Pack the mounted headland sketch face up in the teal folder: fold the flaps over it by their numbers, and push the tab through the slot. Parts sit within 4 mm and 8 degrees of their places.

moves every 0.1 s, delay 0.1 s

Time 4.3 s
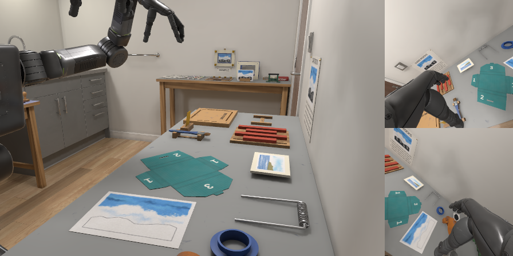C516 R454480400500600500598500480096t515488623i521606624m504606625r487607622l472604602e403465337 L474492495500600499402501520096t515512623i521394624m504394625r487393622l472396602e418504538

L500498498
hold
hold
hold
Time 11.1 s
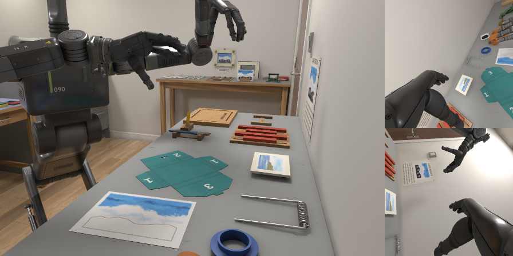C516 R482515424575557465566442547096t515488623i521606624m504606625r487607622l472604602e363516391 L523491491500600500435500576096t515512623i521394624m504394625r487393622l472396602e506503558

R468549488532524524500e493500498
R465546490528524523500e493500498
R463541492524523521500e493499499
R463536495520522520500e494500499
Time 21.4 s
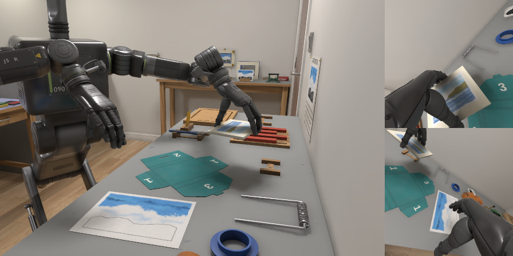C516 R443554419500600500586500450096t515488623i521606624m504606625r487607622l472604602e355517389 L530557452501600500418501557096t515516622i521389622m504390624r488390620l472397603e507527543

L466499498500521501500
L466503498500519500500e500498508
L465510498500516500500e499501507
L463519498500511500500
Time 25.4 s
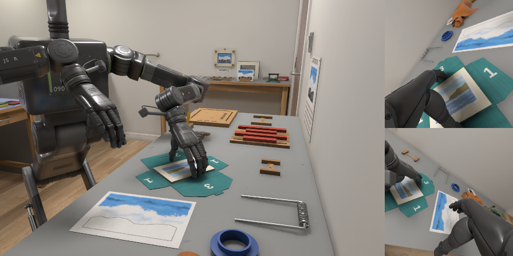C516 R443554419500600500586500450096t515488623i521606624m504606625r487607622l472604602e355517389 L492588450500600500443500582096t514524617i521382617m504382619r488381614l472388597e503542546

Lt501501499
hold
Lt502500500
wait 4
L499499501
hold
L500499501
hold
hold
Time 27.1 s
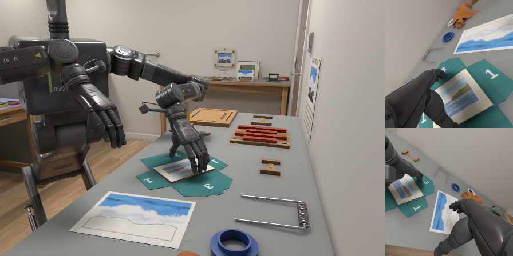C516 R443554419500600500586500450096t515488623i521606624m504606625r487607622l472604602e355517389 L493584450500600500443500582096t515525616i521382616m504381617r488381614l472384594e503541546

L516455513
L517460513
L513471510
L507482506
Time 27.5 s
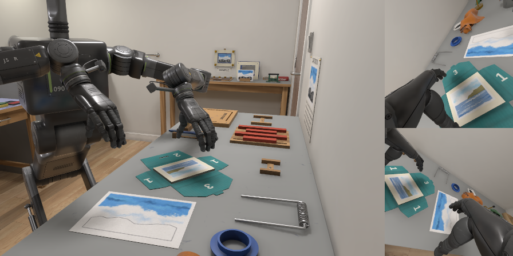C516 R443554419500600500586500450096t515488623i521606624m504606625r487607622l472604602e355517389 L499569455500600499443500582096t515525616i521382616m504381617r488381614l472384594e505533551

L502492502
hold
hold
hold
Li499500501m500501500
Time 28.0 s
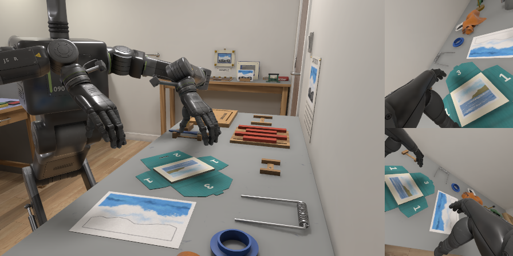C516 R443554419500600500586500450096t515488623i521606624m504606625r487607622l472604602e355517389 L500566456500600500443500582096t515525616i521382616m504381617r488381614l472384594e505531552

Lt500498502i498503503m499512503r499509503l500501501
Lt502493504i496508505m500551494r499542503l501520511
Lt501490506i495511506m501569471r501572478l505556508
Lt503490505i496510504m502556456r503565453l507572481
Lm502525468r502535453l505553455
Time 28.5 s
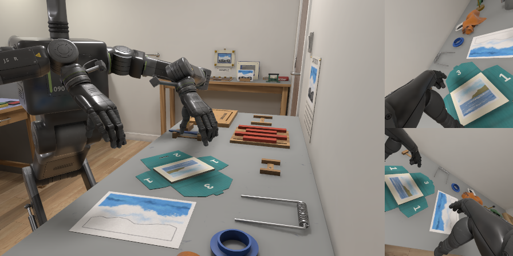C516 R443554419500600500586500450096t515488623i521606624m504606625r487607622l472604602e355517389 L500566456500600500443500582095t516519620i517388621m504431611r488425615l474408606e505531552

Lt498496501i499503501l503522462
Lm501502494r501501495l500502480
Lm500501495r500500498l500499495
Lr500500498l500499497
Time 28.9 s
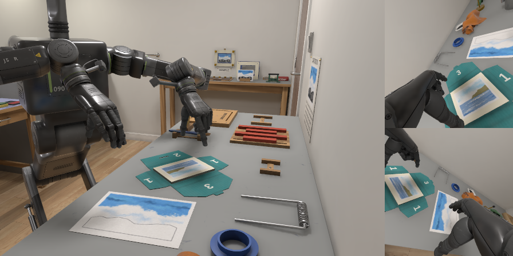C516 R443554419500600500586500450096t515488623i521606624m504606625r487607622l472604602e355517389 L500566456500600500443500582072t515512623i515394624m506456577r490460569l478461562e505531552

Lt500501500r500500497
Ri499500500m500493500r500499500 Lr500500498
Ri497500500m500467494r500480501l501492504
Ri495500500m501444473r501448487l503463506
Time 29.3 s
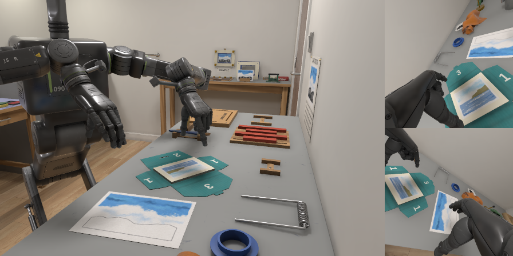C516 R443554419500600500586500450096t515488623i521606624m504605625r487607622l472604602e355517389 L500566456500600500443500582072t515513623i515395624m506457574r490460566l478461560e505531552

Ri495500500m502449457r502437457l507439486
Rm501472460r502458447l506446460
Rm501492478r502486461l505473456
Rm501497492r501499487l501496474
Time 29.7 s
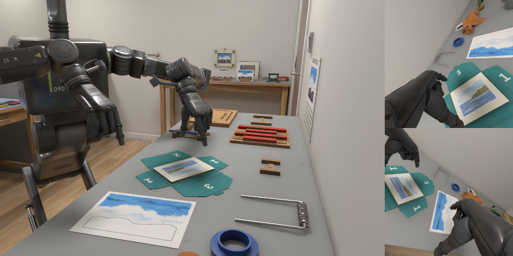C516 R443554419500600500586500450072t515488623i516605624m505545585r489541584l478543590e355517389 L500566456500600500443500582072t515513623i515395624m506457574r490460566l478461560e505531552

Rm501499495r500500498l500500491
Rm500500496r500500498
Rr500500498l500500498
Rr500500498l500500498
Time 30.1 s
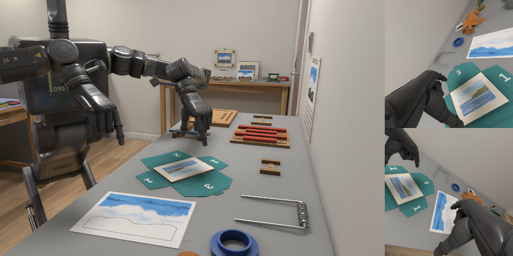C516 R443554419500600500586500450071t515488623i515605624m506543575r490540569l479538563e355517389 L500566456500600500443500582072t515513623i515395624m506457574r490460566l478461560e505531552

Rr500500498
Rl500500498
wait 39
R502501506499501498500t500505502i500490502 L501499501500501499500t500489502i500511502
R507503513497501496500t500510502 L504500501499503498500t500484501i500516500
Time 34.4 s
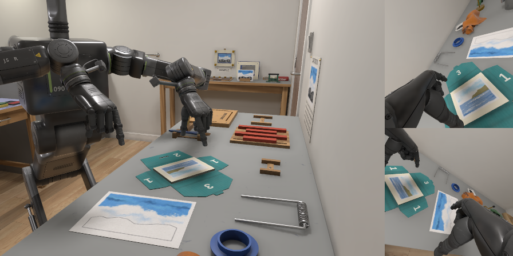C516 R443554419500600500586500450071t515488623i515605624m506543574r490540566l478538560e355517389 L500566456500600500443500582072t515512623i515395624m506457574r490460566l478461560e505531552

R515506524495502493500t500511501i500491501 L508502501498505498500t500484499i500516496
R521508533493503491500t500510500i500495500 L512503502497507498500t500488492i500512489
R525510540492504489500t500503500i500496500 L514504502496508497500t500494493i500505492
R526511543491504488500t500503500i500497500e549512520 L515504502495509496500t500497494i500503494
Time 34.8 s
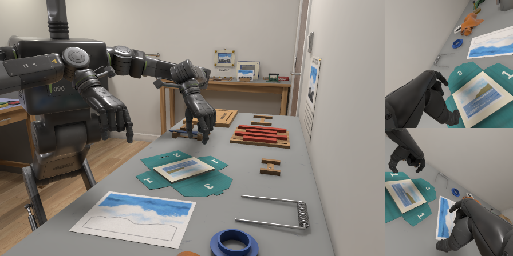C516 R452557430511599491583486447052t515501625i515593625m506543574r490540566l478538560e368521393 L505567456503600496450505587040t515492618i515417616m506457574r490460566l478461560e505531557

R526511544492504487500t500507501i500492501m500500499r500500499l500501499e551512525 L515504502495509496500t500497497i499500500
R525511544492504487500t500501500i500499500m501500500r500501500e550513529 L515504502495509497500t500495498i500504499m500500499r500500499l501500499
R525512543491504487500t500505500i500494500m500500499r500500499e550515534 L515505502496509497500t499498497i500500499m500500499r500499500l501500500
R526512543491504488500t500513500i501486500m500500497r500500497l501500498e548515539 L515504502496509497500m500499500
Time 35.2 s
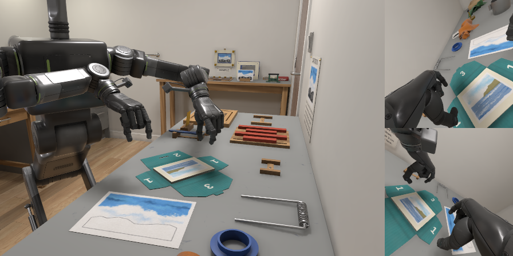C516 R462561445525595481577468445047t515504625i515588626m506544574r490540566l478539559e383524400 L511569456506599490460511591036t515488615i515419615m506457574r490460566l479461560e504530561

R526512544491504488500t499500500i500499500m499500500r500499500l501500500e544523544 L514504503495509496500t500501499i500498500m500500501
R525513543492504488500t500495499i500507499m500500501r500500501e535536548 L514504503495509496500
R522516539493504489500t500491499e524544547 L514504503495509497500
R519519532494503491500e514544543 L514503502496509497500
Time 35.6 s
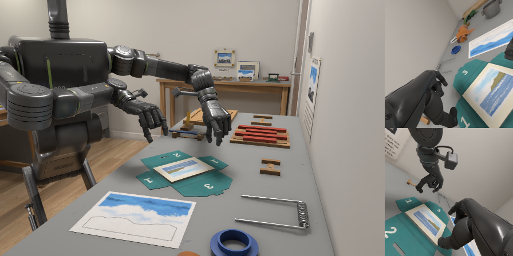C516 R473566461538587468568450446045t515506625i515587626m506543574r490540565l479539559e400533417 L517572457509598483473519594037t515489614i515417614m506456575r490459566l479461560e503529566

R514523522496502494500e504542534 L513504502496509497500
R510526514497501496500e495539526 L512504502496508497500
R506523507499500498500e491533518 L509502502497506498500
R504518504e490526513 L506500501498504498500
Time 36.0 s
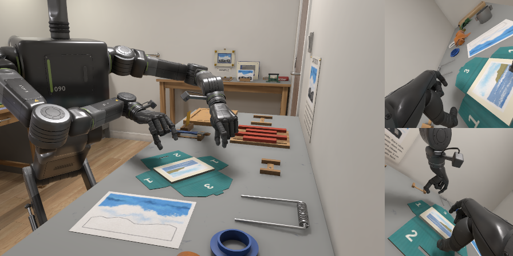C516 R479575469543582463563443447049t515503624i515590625m506544574r490540566l479539559e403550431 L523573458510597477484525596037t515489614i515417614m506456575r490459566l479461560e502529568

R501510501e492518508
Re495511505 L500499500
hold
R499499500
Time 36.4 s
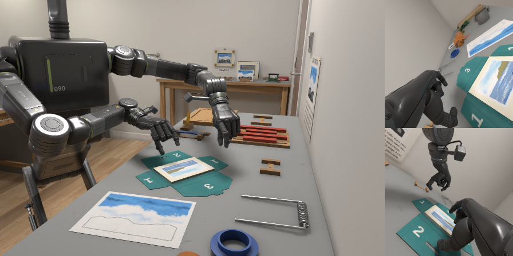C516 R480579470544582463563443447049t515503624i515590625m506544574r490540566l479539559e399558434 L524574458511596475487526596037t515489614i515417614m506456575r490459566l479461560e502529569

hold
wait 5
R499503500e497505503
R499507500e495510505
R499509500e493512506 L498499499
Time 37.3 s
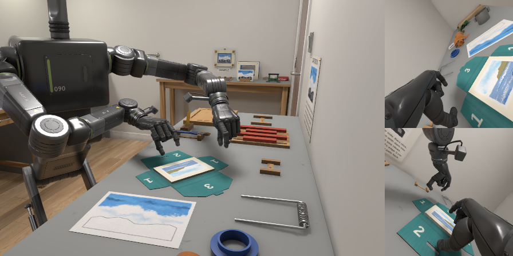C516 R480581470544582463563443447049t515503624i515590625m506544574r490540566l479539559e398560435 L524574458511596475487526596037t515489614i515417614m506456575r490459566l479461560e502528569

R499507500e494511505
R498503501e495510506
R496503502e495510506
R495502503e494510506
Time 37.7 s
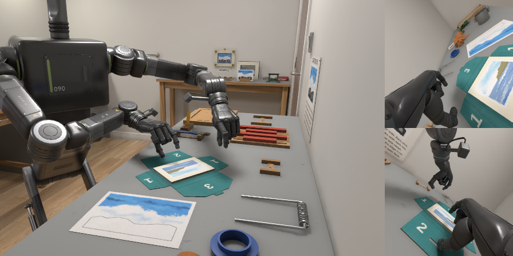C516 R479582471544582463563443447046t515505624i515590625m506544574r490540566l479539559e396563437 L523574458511596475487526596037t515489614i515417614m506456575r490459566l479461560e502529569

R492501503t501496500e493510505
R487501502500497500500t501495500e486513500
R483500500500494500500t500494500e480515495
R481500498499492500500e475517492
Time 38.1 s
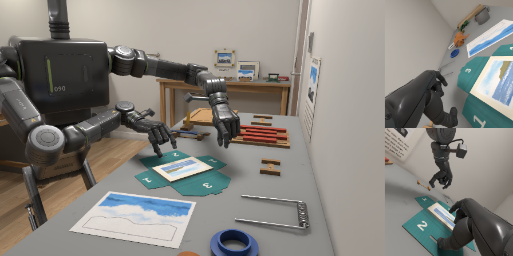C516 R476583472544582464564443448046t516506625i515590625m506544574r490540566l479539559e393567438 L524574458511596475487526596037t515489614i515417614m506456575r490459566l479461560e502529569

R481500497499491500500t499494499e474516491
R481501497500491500500t498494499
R482501497500491500500t498493499
R481501498500491500500t497493499
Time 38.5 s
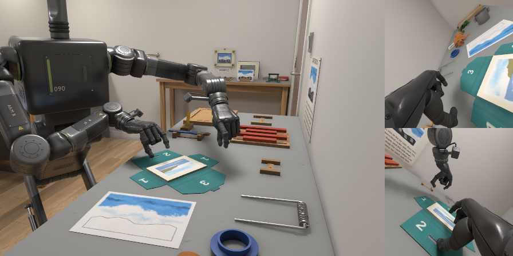C516 R470582471548582470569443456047t517504624i515590625m506544574r490540566l479539559e384573434 L524574458511596475487526596037t515489614i515417614m506456575r490459566l479461560e502529569

R481501497499492500500
R481501497500492500500
R481501497500492500500t497493499
R481501498500491500500
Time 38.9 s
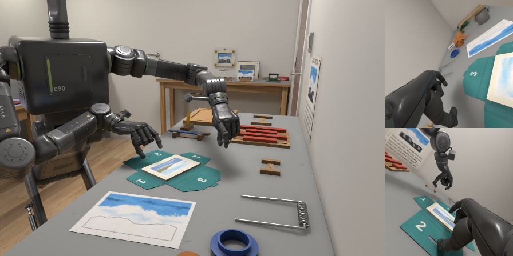C516 R463582470551582475574443464048t516504624i515590625m506544574r490540566l479539559e377573427 L524574458511596475487526596037t515489614i515417614m506456575r490459566l479461560e502529569

R481501498499491500500t497493499 L498499500
R481501497500491500500e482493480 L493499501500497500500
R482501497500492500500t498493500e484492481 L485499502500493500500
R487497498 L474499503500488500500
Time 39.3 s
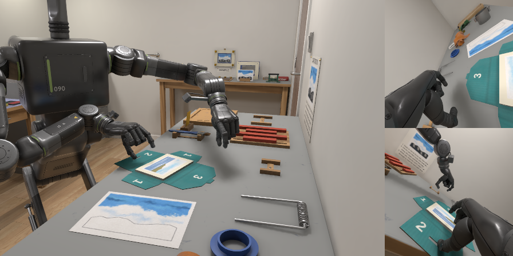C516 R457582470554582481577443472048t515503624i515590625m506544574r490540566l479539559e369571420 L522574458511596476485526595037t515489614i515417614m506456575r490459566l479461560e502529569

R493493497499497501500t500497500i500497497 L466499503500484500500
R500483486499496502500t501504494i500495493 L461499504500481500500
R504475472497494504500t502511489i500495492 L461500504500481500500e500510494
R508480459496490508500t501507493i500497492 L466504500500484500500
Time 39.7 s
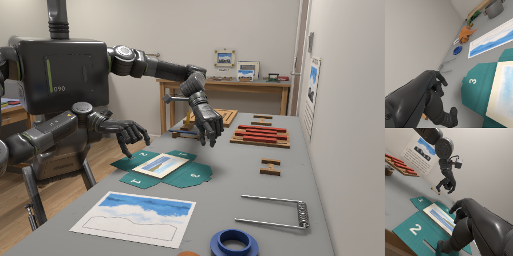C516 R455578466554583483580444478045t515504622i515585620m506544574r490540566l479539559e367568415 L510574460516596479465526590037t515489614i515417614m506456575r490459566l479461560e501531571

R510492451494487511500t500504494i500499497e483451458 L472510496500487500500
R512501447494485513500t500505499i500495499m500500499e479446460 L479518492500492500500
R512502446494485513500t499501498i500500499m500500501e481445466 L485522490
R511502447495485513500t500500499e485447473 L491520490500499500500
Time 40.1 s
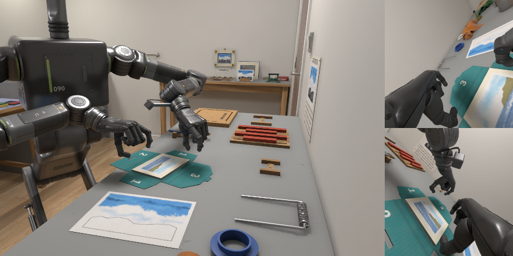C516 R459576445542590485591458499035t515512615i516581615m506544574r490540566l479539559e359545397 L499580458519596481451526583037t515489614i515417614m506456575r490459566l479461560e500539564

R510503449495485512500m500500501e491448479 L494515493
R510507455495487511500t500499499 L496508496
R510512465496490508500
R508518479498493505500
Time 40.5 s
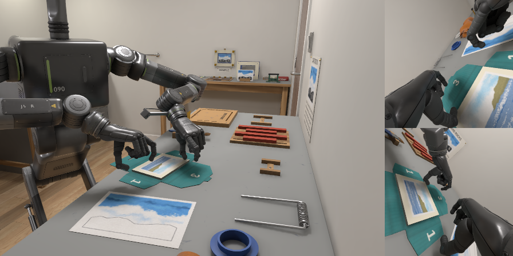C516 R463579429532594485594471516037t515511613i515583614m506544575r490540566l479539559e357531391 L498585456519596481451526583037t515489614i515417614m506456575r490459566l479461560e500542561

R506521489
R504517497
R502511500500500500500
R501504500
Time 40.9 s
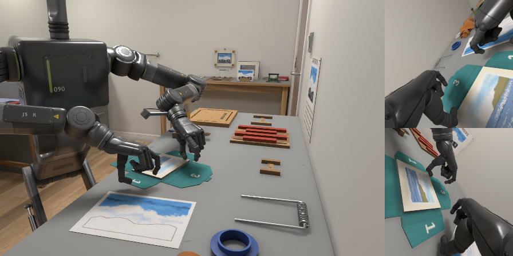C516 R465586424529594486594474521037t515511613i515583614m506544575r490540566l479539559e359529392 L498584456519596481451526583037t515489614i515417614m506456575r490459566l479461560e500542561

hold
R499499500
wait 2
R498502501 L496503502
R497504503 L493507504
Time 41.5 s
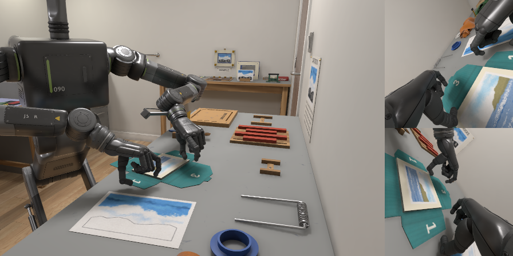C516 R466587424529594485594474521037t515511613i515583614m506544575r490540566l479539559e360530392 L498584456519596481451526583037t515489614i515417614m506456575r490459566l479461560e500542561

R497506503 L493510504
R499505503 L496509502
R501503503 L498509501t500501500
R502501505 L499511501
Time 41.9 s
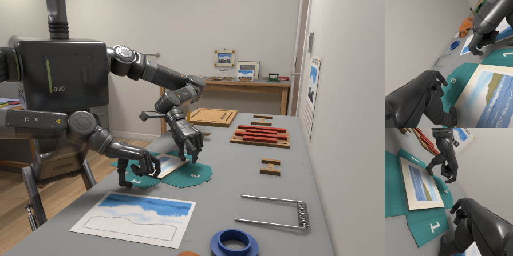C516 R465589425529594485594474521037t515511613i515583614m506544575r490540566l479539559e360532392 L496587457519596481451526583036t514487613i515417614m506456575r490459566l479461560e499543562

R503501505 L499511501t502503501
R503501505
Rt501500501 Lt503505503
R502501502t502500501 Lt504506504
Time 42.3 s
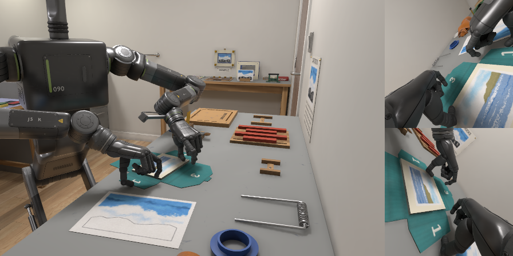C516 R466589427529594485594474521038t513510613i515583614m506544575r490540566l479539559e361533393 L496588457519596481451526583034t513485611i515417614m506456575r490459566l479461560e499544562

Lt504507504
Rt504501500 Lt504508504
hold
Rt505502500 Lt504509504
Lt504510504
R502498502t505502500
R502493503t505502500 Lt504510504
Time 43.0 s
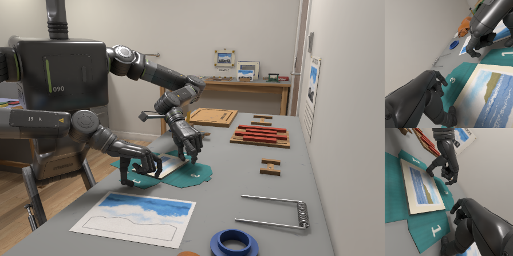C516 R466589427529595485594474521038t513510613i515583614m506544575r490540566l479539559e361533393 L496587457519596481451526583035t513486612i515417614m506456575r490459566l479461560e499544562

R503487504t505502500
R504481506t506503499 Lt505510503
R506478509e508486500
R508478514
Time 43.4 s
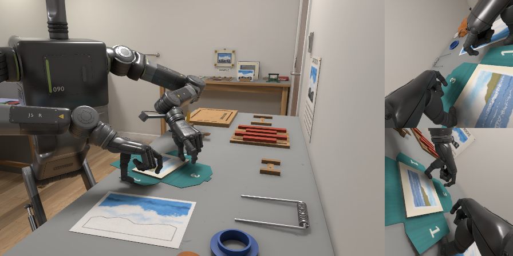C516 R467584428529594485594474521039t513509614i515583614m506544575r490540566l479539559e363529392 L496587457519596481451526584035t514487612i515417614m506456575r490459566l479461560e499543562

R510483517t507504499 Lt505510502
R510490518t506504499
R509495514 Lt506510502
R507497510 Lt506511502
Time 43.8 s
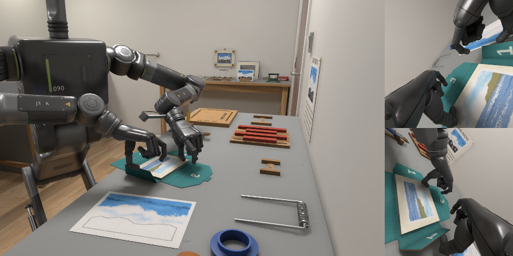C516 R470579433529595485594474521036t518512613i515583614m506544575r490540566l479539559e367527393 L496587457519596481451526583035t514487612i515417614m506456575r490459566l479461560e499543562

R501498500501501500500t501501500 L499501500500501499500
R495494485502503500500t500501500 L498485499501502498500
R501494483504507501500t499500500 L501478508502506496500
R519497495506512501500t498500500 L507483525502511494500t500501500
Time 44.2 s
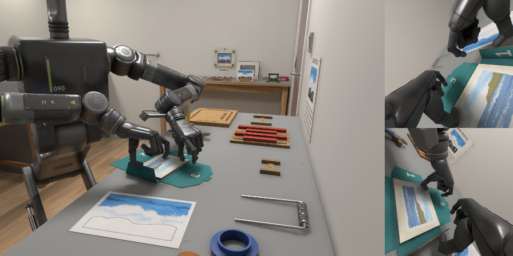C516 R471578433529595486595474520036t519512613i515583614m506544575r490540566l479539559e367527394 L496586457519597483453525585042t519494614i515417614m506456575r490459566l479461560e500543562

R534508513507515501500t497498500e537516519 L513497542502515493500t496494500
R538519521507516500500t497498500e541526526 L516505552502516493500t495493500
R529524519506513499500e531527524 L514508546501513494500
R515522512 L511509532t498498499
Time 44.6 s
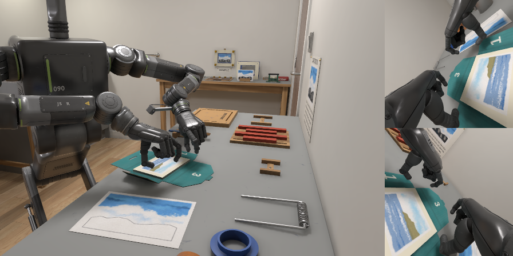C516 R481580435525596490597475500037t516511613i515583614m506544575r490540566l479539559e377532399 L501583470525595482470526592040t517492614i515417614m506456575r490459566l479461560e498529578

R503515504501503499500 L505510515
R498511500 L500509502
R498509500 L497509497501500500500
R498510500 L497508496
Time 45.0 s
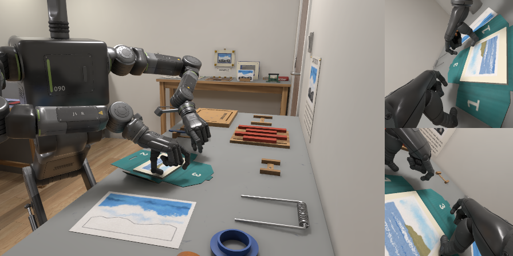C516 R485587438526596491596474493037t515511613i515583614m506544575r490540566l479539559e381538403 L504587479526594480477526594038t515490613i515417614m506456575r490459566l479461560e495523585

R498511500 L498506496
Rt501498502 L498502495
L497501494
R500509498t502496503 L497501492t502499501
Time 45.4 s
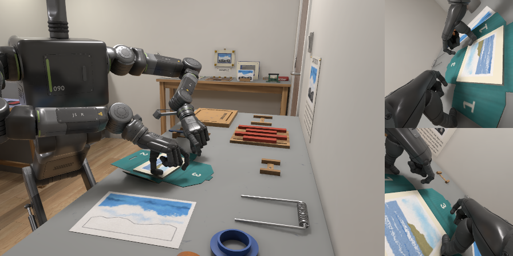C516 R485587439525596491596474493035t513513611i515583614m506544575r490540566l479539559e381539404 L503589478527595481477525594038t513490613i515417614m506456575r490459566l479461560e495525584

R500509498500500500500t503496504 L497501493t503498501
Rt504495504 L498501494t505498501
Rt504495504 Lt506497500
Rt504494504 Lt507496500
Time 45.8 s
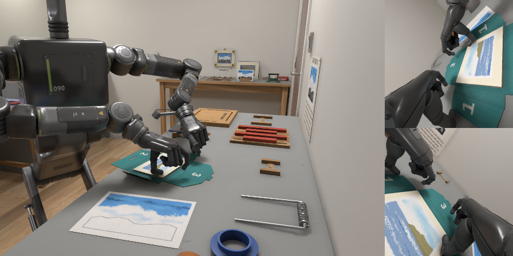C516 R485587439525596491596475493035t513513612i515583614m506544575r490540566l479539559e382539404 L502589477527595482477525594040t511491614i515417614m506456575r490459566l479461560e496526583

Rt504494504 Lt508496499
R499511498t505494503 L499501495t509495499
Rt505494503 L498496496t509495499
L497490496t509495499
Rt505494503 L496483494t509495499
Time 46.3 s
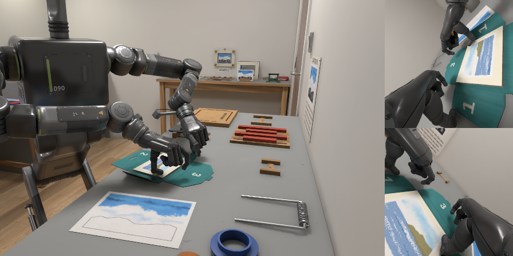C516 R485587439525596491596475493036t514512613i515583614m506544575r490540566l479539559e382538404 L503589477527595482477524594039t512491614i515417614m506456575r490459566l479461560e496526583

L494479491t509495498
Rt505494502 L492478487
L490480483t509494498
Rt506494502 L489486482t509495498
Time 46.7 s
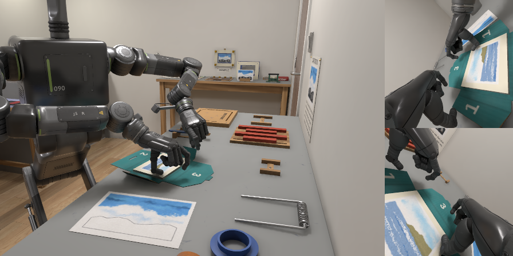C516 R485587439525596491597475493036t514512612i515583614m506544575r490540566l479539559e381538403 L501581475527594481477525594037t515488613i515417614m506456575r490459566l479461560e496525582

R499511499 L491492483
Rt505493502 L493497488t504500500
L496498492498500500500t503503504i500498504
L504495506493499498500
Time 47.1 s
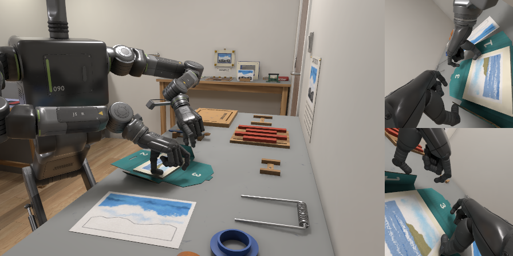C516 R485587438525596491597475493036t515512612i515583614m506544575r490540566l479539559e382538404 L498578470526595481477525594034t521486612i515417614m506456575r490459566l479461560e498528578

L511492520488498497500t500504504
L514497527486499496500t500505506i500497505
Rt504494502 L512505525486500497500t497502505i500497504
L508513519487500497500t494502503i500497504
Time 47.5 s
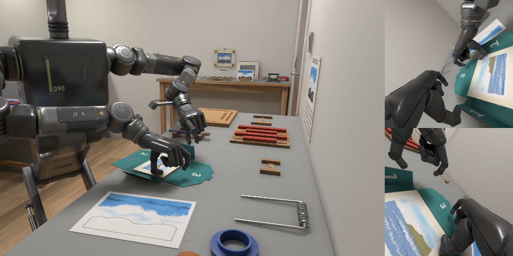C516 R485587438525596491597475493036t515512612i515583614m506544575r490540566l479539559e382538404 L501576475530590469477538589041t522491618i515414620m506456575r490459566l479461560e494521587

L502514509486500496500t493504504i500497503
L497512501487500496500t497504504i500498503
Rt504495502 L496506497491501498500t500503503
Lt501501501
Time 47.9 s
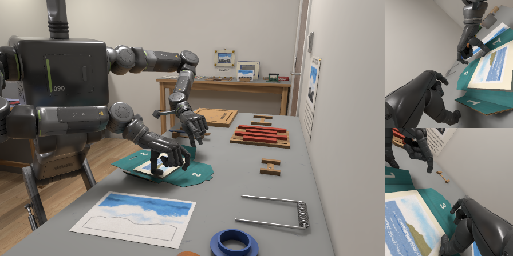C516 R485587438525596491597475493036t515512611i515583614m506544575r490540566l479539559e382538404 L503581480534582454479555581049t516496624i515409625m506456575r490459566l479461560e492518590

Lt499500500
Rt504496502
Lt498500500
Rt503496502
L501499499
L502500498
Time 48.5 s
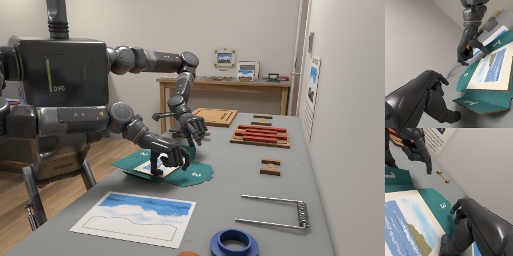C516 R485588438525596491597475493036t515512611i515583614m506544575r490540566l479539559e382539404 L502581479534580451480557579049t515497625i515409626m506456575r490459566l479461560e492519590

Rt503497502
hold
hold
L495500491
Rt503497502 L490500483
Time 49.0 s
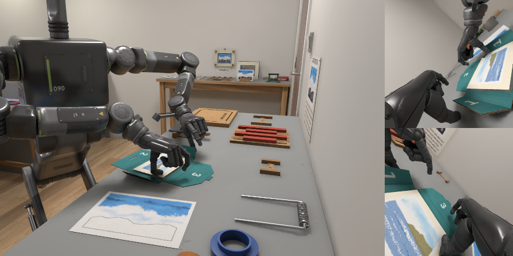C516 R485588439525596491597475493036t514512610i515583614m506544575r490540566l479539559e382539404 L503581479534580451480557579049t515497625i515409626m506456575r490459566l479461560e492519590

L487501478
L489500480
Rt503498502 L491495484
L493488488e504503492
